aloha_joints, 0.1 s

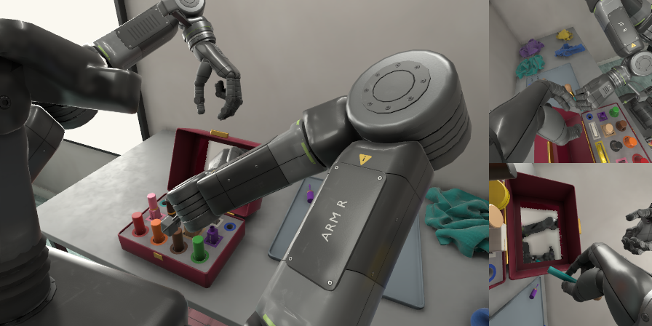R joints 147 19 -122 135 39 -84 78, 503 -74 176, 68 -43 -60, 70 62 35, 1, tips 15 35 124, 16 57 125, 7 45 63, -10 43 56, -22 42 51. L joints 130 4 -90 34 143 -107 -37, 526 9 318, -36 9 -93, 2 100 9, 33, tips 15 -23 124, 24 -71 125, 6 -71 125, -10 -40 66, -21 -39 59. Torso joints 145. Base. Camera -7 -254 559, 80 29 -53, 34 -94 0
[2.269, 0.075, -1.565, 0.589, 2.492, -1.864, -0.640, 0.35, 0.015, -0.023, 0.124, 0.024, -0.071, 0.125, 0.006, -0.071, 0.125, -0.010, -0.040, 0.066, -0.021, -0.039, 0.059, 2.565, 0.331, -2.122, 2.364, 0.686, -1.474, 1.370, 0.01, 0.015, 0.035, 0.124, 0.016, 0.057, 0.125, 0.007, 0.045, 0.063, -0.010, 0.043, 0.056, -0.022, 0.042, 0.051, 0.145, 0.000, 0.000, 0.000]

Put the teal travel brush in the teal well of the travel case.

[2.269, 0.075, -1.565, 0.590, 2.492, -1.864, -0.640, 0.34, 0.015, -0.023, 0.124, 0.024, -0.071, 0.125, 0.006, -0.071, 0.125, -0.010, -0.040, 0.066, -0.021, -0.039, 0.059, 2.602, 0.325, -2.094, 2.359, 0.698, -1.357, 1.233, 0.00, 0.016, 0.047, 0.120, 0.018, 0.045, 0.121, 0.007, 0.045, 0.063, -0.010, 0.043, 0.056, -0.022, 0.042, 0.051, 0.145, 0.000, 0.000, 0.000]
